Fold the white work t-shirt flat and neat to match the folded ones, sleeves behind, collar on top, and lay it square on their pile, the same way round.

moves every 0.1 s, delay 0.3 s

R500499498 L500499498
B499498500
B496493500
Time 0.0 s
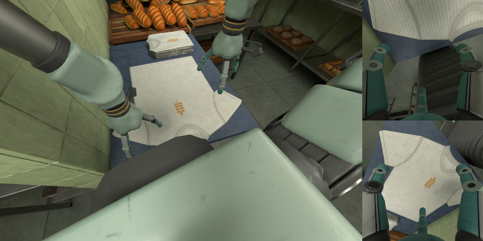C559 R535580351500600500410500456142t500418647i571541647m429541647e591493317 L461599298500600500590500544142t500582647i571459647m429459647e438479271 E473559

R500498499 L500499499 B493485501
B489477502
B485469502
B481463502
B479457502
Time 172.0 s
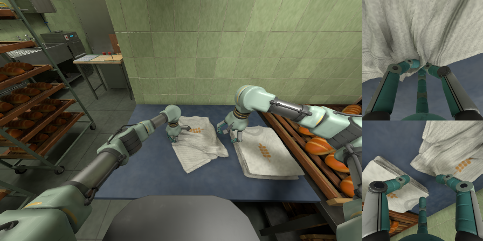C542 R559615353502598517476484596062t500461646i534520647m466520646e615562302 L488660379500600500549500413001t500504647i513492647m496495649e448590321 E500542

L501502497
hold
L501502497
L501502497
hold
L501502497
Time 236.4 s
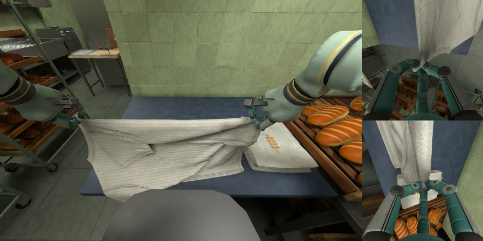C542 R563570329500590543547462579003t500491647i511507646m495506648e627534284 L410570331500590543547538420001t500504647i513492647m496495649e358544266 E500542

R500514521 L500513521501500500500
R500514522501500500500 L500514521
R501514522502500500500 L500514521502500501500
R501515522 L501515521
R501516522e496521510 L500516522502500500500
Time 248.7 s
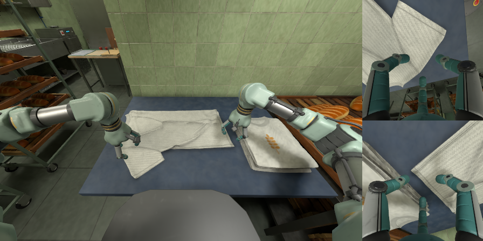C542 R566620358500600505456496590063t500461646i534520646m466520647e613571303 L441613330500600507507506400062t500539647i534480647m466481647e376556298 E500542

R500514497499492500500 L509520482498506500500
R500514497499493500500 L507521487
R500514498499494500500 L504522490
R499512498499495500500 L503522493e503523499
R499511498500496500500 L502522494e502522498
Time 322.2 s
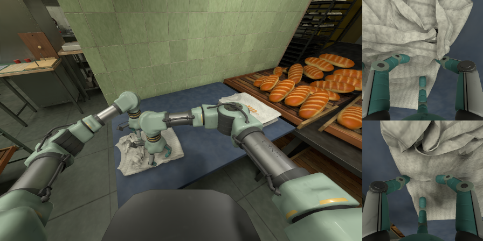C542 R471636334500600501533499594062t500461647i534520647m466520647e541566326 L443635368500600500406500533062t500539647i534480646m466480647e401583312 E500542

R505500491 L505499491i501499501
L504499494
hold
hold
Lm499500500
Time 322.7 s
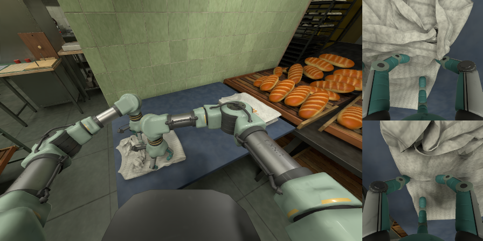C542 R473636330500600501533499594062t500461647i534520647m466520647e543565326 L445635365500600500406500533062t500539647i534480647m466480646e400584311 E500542

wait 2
Lm500500501
Li500499500
hold
R501497498500499500500
R501494498500497500500m500499500
R501491499500495500500
R501490499500494500500
R501489500500493500500m501500500
R501489500500493500500
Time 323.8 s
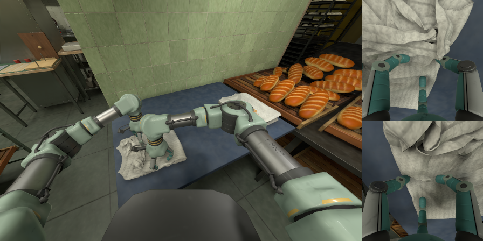C542 R473635330500600501531499595062t500461647i534520647m466519647e543564326 L445635365500600500406500534061t500539647i534481647m466481647e400584311 E500542

R502489500500492500500m500501500 Li501498500
R502489500500491500500
R502489500500490500500
R502489500500490500500 Lm499499500
R503490500500489500500 Li500499500
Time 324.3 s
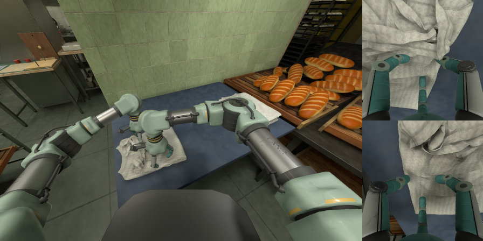C542 R474630330500600501520499598061t500461647i533519647m466519647e543562327 L445635365500600500406500534062t500539647i534480647m466481647e400584311 E500542

R503490500500488500500
R504491502500486500500
R506491504500485500500e505505500
R509491508500484500500
R512491512500482500500
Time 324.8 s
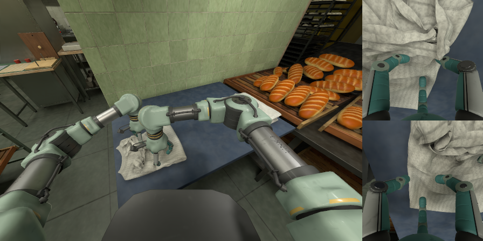C542 R475626331500600500500500600062t500461647i533519647m466520647e545560327 L445635365500600500406500534062t500539647i534480647m466480647e400584311 E500542

R514491515500480500500
R516492518500479500500
R516493520501479500500
R516494520501478500500
R514495521500478500500
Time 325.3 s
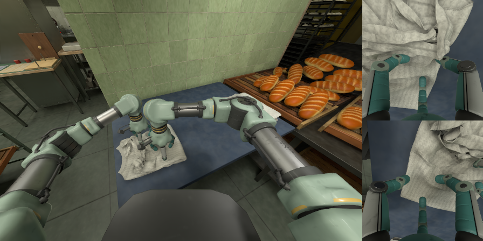C542 R480622337500600500470500595062t500461647i533519647m466520647e550561327 L445636365500600500406500533062t500539647i534480646m466480647e400584311 E500542

R512497521500478500500e505513499
R510498522500479500500
R509499524501479500500
R507498527501479500500i500501500
R505499528501479500500
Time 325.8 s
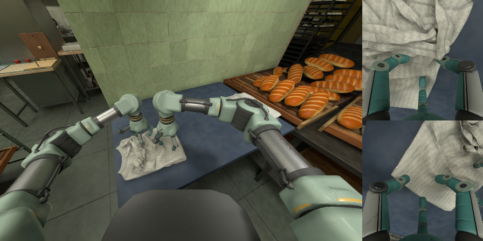C542 R485621346500600500442499581062t500461647i533519647m466520647e553563327 L445635365500600500406500534062t500539647i534480646m466480647e399584311 E500542

R504499528500478500500
R502498527500478500500i501500500
R500498524501479500500 Lm500500499
R498499521501479500500 Li501500500
R496500519501478500500
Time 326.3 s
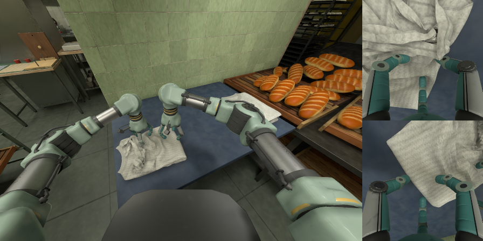C542 R487620360499600500416500554062t500461647i533520647m466520647e550568326 L445635365500600500406500534062t500539647i534480646m466480647e399583311 E500542

R495501518501478500500
R494503517501478500500 Lm500500501
R494504516501478500500
R494505515501478500500
R495506514501479500500
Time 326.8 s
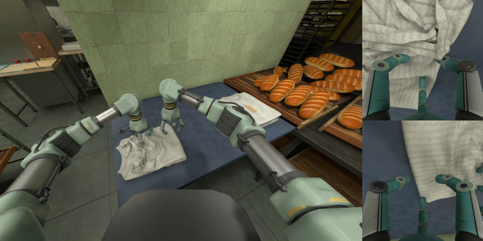C542 R485621370499600500403499522062t500461647i534519647m466520647e540570325 L445635364500600500406500533062t500539647i534481646m466481646e399583311 E500542

R496506511501481500500 Li500499501m499500501
R498506508501483500500
R498505504501485500500
R500505502500487500500 Li500499500
R499505501500488500500
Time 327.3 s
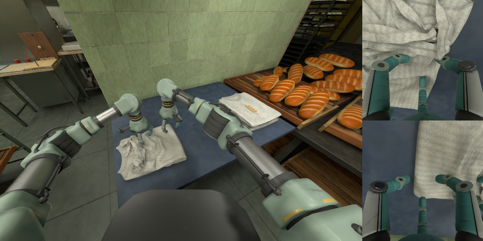C542 R483624376500600500400500493062t500461647i534519647m466520647e532570324 L445635364500600500406500533062t500539647i534481647m466481647e399583311 E500542

R500505501501489500500
R500505500501490500500 Lm500499500
R501506499501491500500
R501505499500492500500
R501505499500493500500 Lm499499499
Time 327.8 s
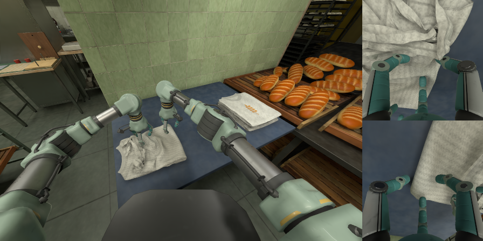C542 R482628379500600501404500471062t500461647i534519647m466520647e526570322 L445635364500600500406500534062t500539647i534481647m466481647e400583311 E500542

R501504499500494500500
R501505498500494500500
R501505497500495500500
R501505497501496500500
R502504496
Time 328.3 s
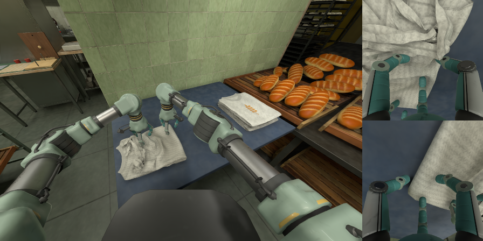C542 R481631379500600500408500460062t500461647i534519647m466520647e522570321 L445635364500600500406500533062t500539647i534481647m466480646e400583311 E500542

R502504496 Li501498500m500500501
R502505496
R502506497
R502506497
R502505497 Li500499500
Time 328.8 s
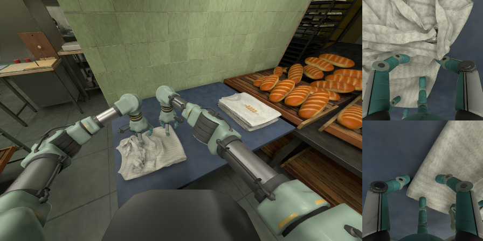C542 R481634380500600501410500457062t500461647i534519647m466520647e522571321 L445635364500600500406500533062t500539647i534480647m466480646e400583311 E500542

R502503496
hold
hold
hold
R502501497500500500500
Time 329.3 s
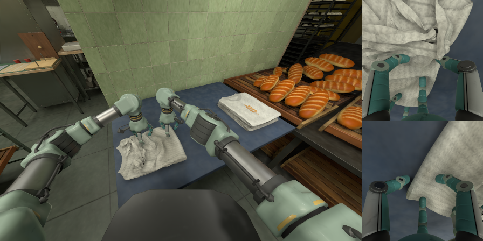C542 R481636380500600501410500457062t500461647i534519646m466520647e520572320 L445635365500600500406500534062t500539647i534480646m466480647e400583311 E500542

Ri500501501
L499499498
Ri500502501 L497499497
L495499496
L493499495i501500501
Rm500499500 L492499495
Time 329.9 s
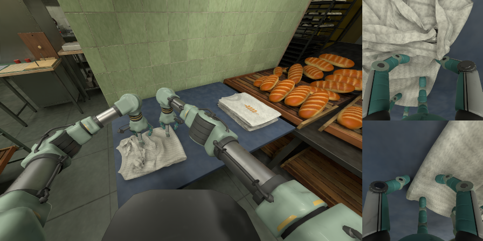C542 R481636380500600500410500457062t500461647i534519646m466520647e519571320 L445635365500600500406500534062t500539647i534480646m466480647e399583311 E500542

L491499494m501501499
L490499494i501501500
L490499494m503503499
L489499494m504504499
L489499494t500501500i501501500m505505499
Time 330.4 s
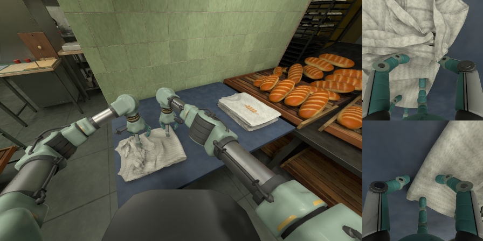C542 R481636380500600500410500456062t500461647i534520646m466520647e519571320 L442635363500600500406500533064t500539647i534479647m464478647e396583309 E500542

L489499493
Ri502499501 L488499493m506507499
Ri503498501 L488499494m508508499
Ri503497501m499497500 L488499494t500497499i496503499m505505499
R505501497i504496501 L489499494t500492498i490506497m511508497
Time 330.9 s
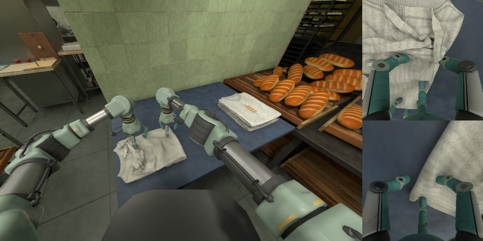C542 R481636380499600500410500456062t500461647i532522646m467521647e519571320 L437635360501600500406501534066t500539647i534480647m462477647e392583306 E500542

Ri504494501m499497500 L490499494t500488497i485509496m516512496
Ri504493500m499497500 L491499495i488507496
Ri505493500 L491499496i494504499m515513497
Ri505492500m500496500 Lt500499501i500500501m512511498
Ri504492500 Lt500502502i503498502m510510498
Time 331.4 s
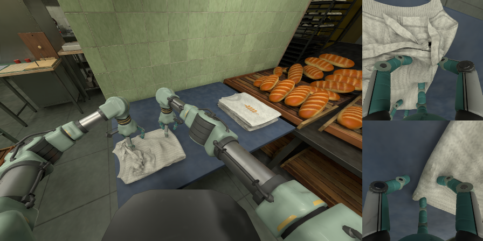C542 R480636380499600500410499457063t500461647i532524647m466521647e519571320 L433635358501600501406501534057t500532645i526485645m461473647e388583304 E500542

Ri503492500m500494500 Lt500503502i504498502m509510499
Li504498501m508509498
Lt500502501i504498501m508509499
Rm500493499 Lt500502501m508509499
Li503499501m508509499
Ri501494500 Lt500502500
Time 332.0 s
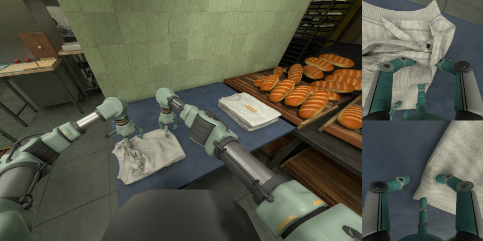C542 R480636379499600500410499456063t500461647i535519647m466521647e519571320 L432635357501600500406501534054t500530646i524486645m461473647e387583303 E500542

Rm500493500
Ri501495500 Lm508509499
hold
Ri500495500
hold
Li502499500
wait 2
Ri500496500
Lm508509499
Rm499493499
Ri499496500 L499499499
L500498500
L501496500
Rm500494500 L502495501
Ri499496501 L502495500
Rm500495500 L501495500
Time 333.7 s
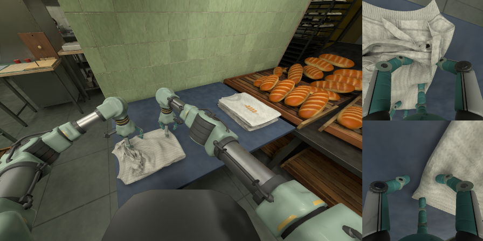C542 R480636379499600500410499456062t500461647i534519646m466519646e519571320 L432634358501600500406501534060t500532646i528484646m459472648e388582303 E500542

L500495499
Rm501499500 L500494499
Rm501501500 L499494498
Ri500498500m501502500 L497494498
Rm501502500 L495494496
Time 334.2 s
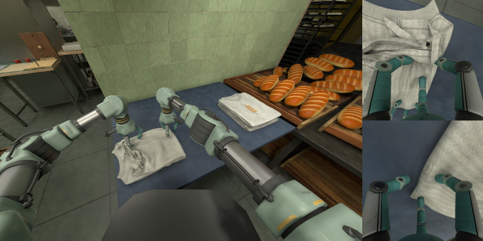C542 R481636380499600500410499457061t500461647i534518647m465515646e520571320 L432633358500600500406500533053t500532646i528484646m466480647e388581304 E500542

Ri500499500m501503500 L493495496
Rm501503500 L492496495
Rm501503500 L491497494
L490498493
Ri500499500m500502500 L489498493
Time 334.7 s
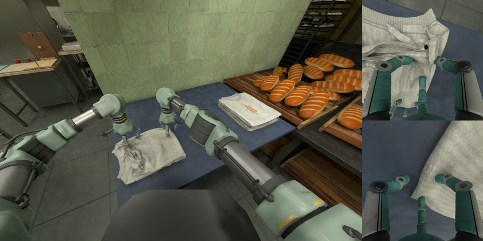C542 R481636380499600500410500457061t500461647i534518647m466517646e520571320 L430631357500600500406500534052t500532646i528484646m467481647e386580302 E500542

Rm500502500 L489499494
L490499494
Ri500499500 L490499494
L490500494
Ri500499500 L491500495
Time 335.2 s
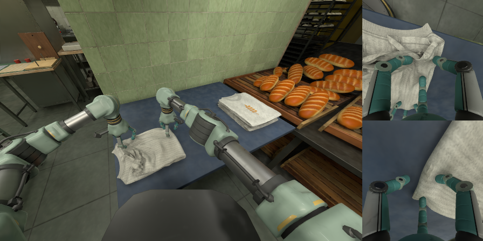C542 R481636380499600500410500457061t500461647i534519646m467519646e520571320 L425631354500600500406500533052t500532646i528484646m467481647e382579299 E500542

L491500495t500507501i506497501m499500500
L492500495
Ri500500501 L493500495
Rm499501501 L493500495t500502500
L493499496
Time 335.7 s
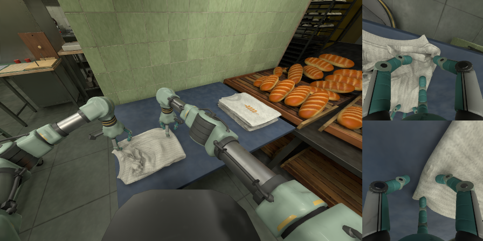C542 R481636380500600500410500457062t500461647i534519646m467520646e520571320 L419632352500600500406500534059t500537647i532482647m466481647e378579295 E500542

L494499496
L495499496
L497496497
L498490497500501500500m502501499
L500484497m503502499
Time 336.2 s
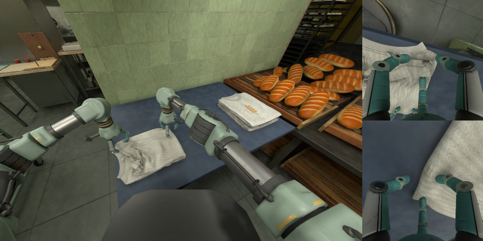C542 R481636380499600500410500457062t500461647i534520647m466520647e520571320 L416632350500600500406500534063t500539647i534481647m465480647e376579292 E500542

L501481497500502500500
Rm500499500 L503480496500503500500
L505480495500503500500m504503499
L508481495500503500500
L513483495500504500500
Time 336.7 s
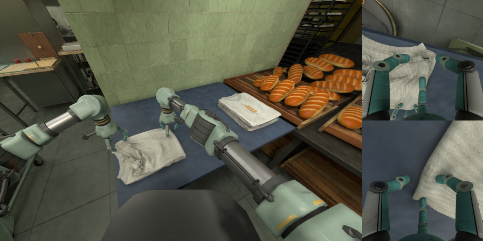C542 R481636380499600500410500457062t500461647i534520647m466521647e520571320 L416626349501600500407500536063t500539647i534481647m464479647e375575292 E500542

L518485495500505500500m500500501
Rm500499500 L520488496500505500500m498499501
L516491496
L509495498
hold
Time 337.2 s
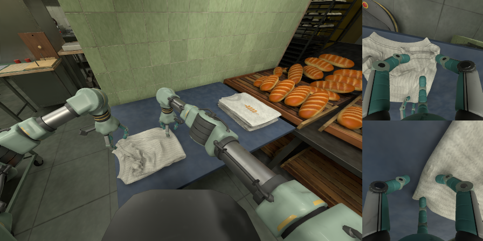C542 R481636380500600500410500457062t500461647i534519647m466520647e520571320 L422619347501600501409500542061t500539647i534481647m467481647e376571295 E500542

hold
hold
Rm501500499
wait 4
R503494497 L506499497500501501500
R503487496m500500501 L511499495500502501500
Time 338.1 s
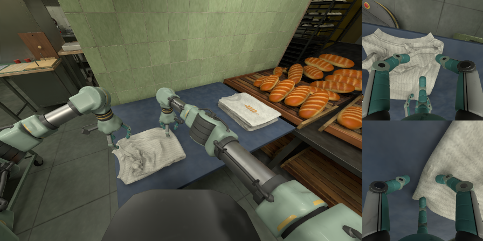C542 R481636380499600500410500457062t500461647i534519647m466519646e520571320 L424618347501600500410500543062t500539647i534481647m466481647e376571296 E500542

R504481496 L516499493
R504479495 L518498491500502500500
R503479494 L519498490500502500500
R503482493 L520498490500503500500e508506507
R504485490 L520498490500503500500e509505508
R507488486 L522498490
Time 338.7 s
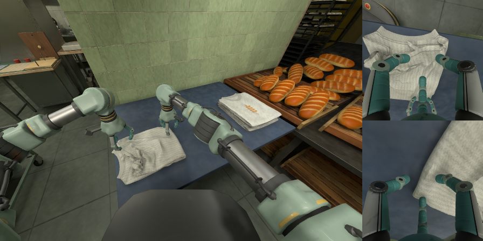C542 R482631379500600501410500457062t500461647i534519647m466519647e524571321 L428618345500600500411500545062t500539647i534481647m466481647e378570297 E500542

R509490480 L522499490500502500500
R511491475 L523498490500503500500
R512492472 L523498490500503500500
R513494470 L524498490500503500500
R513496470 L524499490500503500500
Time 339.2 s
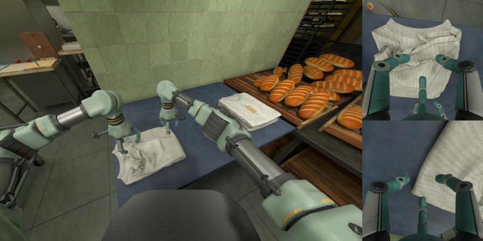C542 R484625374500600501410500457062t500461647i534519647m466519647e536574324 L438619340500600500413500549062t500539647i534481647m466481647e382571301 E500542

R513498471 L524499491
R513500471 L525502491500502500500
R513502470 L526504491500503500500
R513504470 L526507490500503500500
R512506473 L525510491500503500500
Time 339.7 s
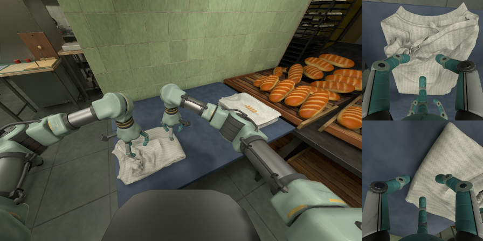C542 R489623361500600501410500457062t500461647i534519647m466519647e551576325 L449619336500600500415500552062t500539647i534481647m466481647e387571306 E500542

R510507478 L522512492
R508508483 L518513494500502500500e514517506
R505509489 L512513495
R503512493 L508513496
R502514495 L504514498
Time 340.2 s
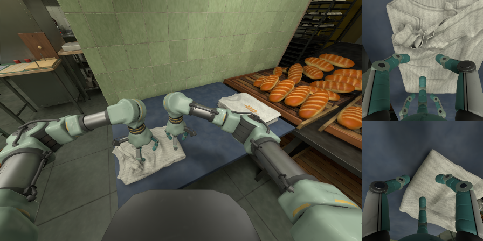C542 R494626349500600501410500457062t500461647i534519647m466519647e560579324 L459623333500600500417500556062t500539647i534481647m466481647e394575311 E500542

R502517496 L503516498
R502518498 L502516498
R501517499 L501515498
R501511499 L498509497
Re497509497 L496504497
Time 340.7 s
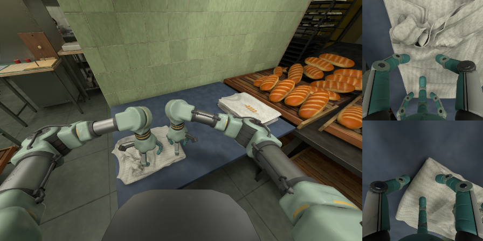C542 R495632346500600501410500457062t500461647i534519647m466519647e561583323 L462630332500600500418500557062t500539647i534481647m466481647e396580310 E500542

Ri500501500 L493499496
Ri500501500 L492499496
L492499495
L492499495
L491499494
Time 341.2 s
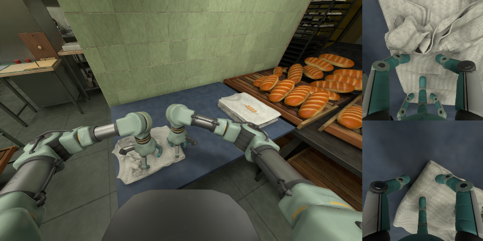C542 R495636347499600501410500457062t500461647i534519647m466519647e561587322 L461634331500600500418500557062t500539647i534481647m466481647e395583309 E500542

L491498494
L491497494
L491496495m502501500
Ri499501501m500501500 L491495495m502501499
L491495494
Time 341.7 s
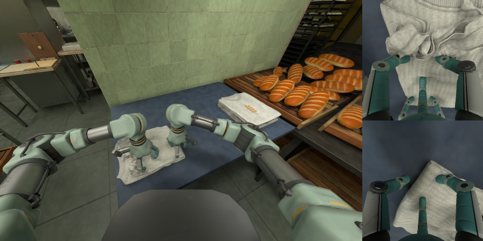C542 R495636347499600500410500457062t500461647i534519646m466519647e561587322 L457634329500600500418500557063t500539647i534481647m465480647e391583306 E500542

L490495493m503501499
L490496493
L490496493m501500500
L489496493m499500501e490503490
Rm499500500 L489497492e490502490
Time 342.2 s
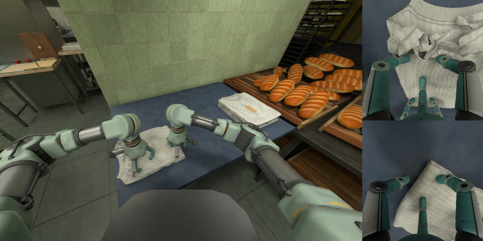C542 R495636347499600500410500457062t500461647i534520646m466520646e561587322 L452632326500600500418500557061t500539647i534481647m467481646e386581302 E500542

L489498492m499500500
L490498492
L490499493
Ri500501501 L490499493
L490500493
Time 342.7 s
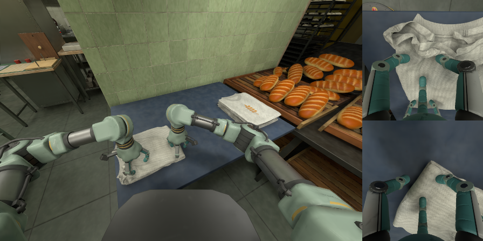C542 R495636347499600500410500457062t500461647i534520646m466520646e561587322 L447631323500600500418500557062t500539647i534481647m466481647e382581299 E500542

L490499493
Rm500500501 L491499494
L491499494
L492500495
L493500495
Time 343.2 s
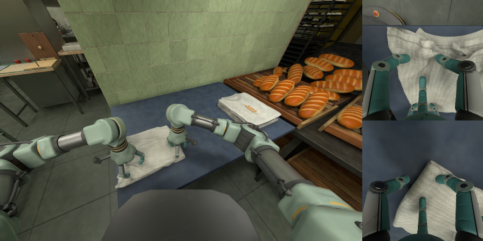C542 R495636347499600500410500457062t500461647i534519646m466520646e561587322 L441632320500600500418500557062t500539647i534481647m466481646e377580293 E500542

L494500495
L495500495
L495499495
L497499497
hold
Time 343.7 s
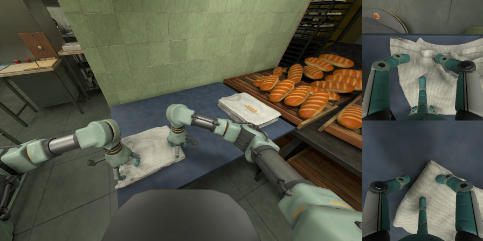C542 R495636347499600500410500457062t500461647i534519647m466519647e561587322 L437632318500600500418500557062t500539647i534481647m466481646e374580290 E500542

hold
hold
hold
R501498499t500496500i504503501m496502500 L500494499t500504500i503498500m497498500
R502494498502500499500t500488500i512508501m487507500 L500489499t500512500i511494500m490494500
R502490498503499499500t500480500i523514500m477513499 L500485500t500520500i518490500m483490500
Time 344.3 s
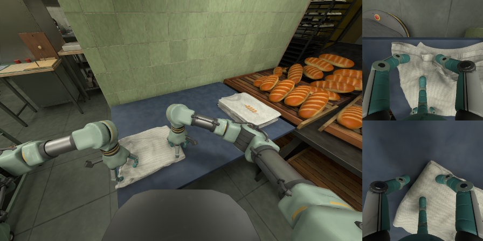C542 R495636347499600500410500457062t500461647i534519647m466519647e561587322 L436632317500600500418500557062t500539647i534481647m466481646e373580289 E500542

R503486498504499500500t500481500i526515498m475514498 L500485500t500518500i517490500m484490500
R504483498504499500500i522513497m487508499 L500485500
R506482497504499500500i514508497m498501500 L499486501
R507482497504499500500t500499500i499499500m504498501 L500487504m498499500
R508482498504499500500i492495501 L501490508
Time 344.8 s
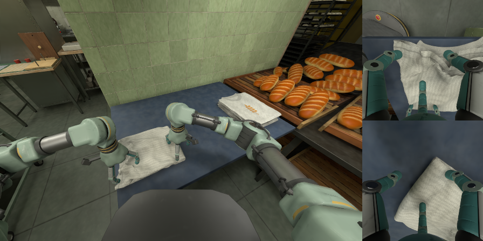C542 R496632346500600504410502456113t500440647i558534646m443533646e563583323 L436627317500600500418500557102t500560647i552470647m449470647e372576289 E500542

R509482498504499500500i490494501 L506491515500499500500
R510482498504499500500i494496501 L510492522
R512482497504499500500 L514493527
R514483497505499500500e512492500 L516495529500499500500e520505522
R516483497505499500500e514493499 L517499528
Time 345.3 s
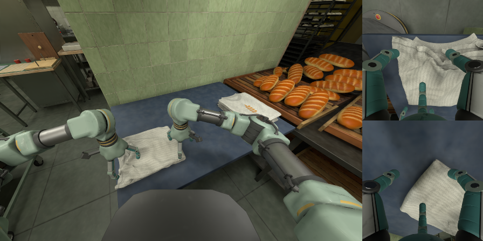C542 R499624346500599511411505455108t500439647i554532646m446531647e567577324 L437623323500600500417500556106t500561647i553469647m447469647e375573293 E500542

R517484497505499500500 L517502527
R518484497504499500500 L516507525
R519486497504499500500 L515509522
R520487497504499499500 L512512516
R520488497504499499500 L508512510
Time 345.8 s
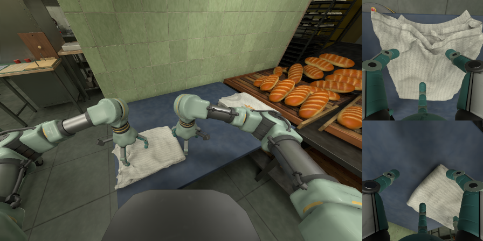C542 R506617345500598519412509454107t500439647i553531647m446531647e574572323 L444623336500600499417500555106t500561647i553469647m447469647e384575302 E500542

R520489496504499500500 L505513505
R520490496504499500500 L503513502
R520491497503499500500 L502513500
R519492498e515500494 L501513500
R517493498e514502494 L501513500
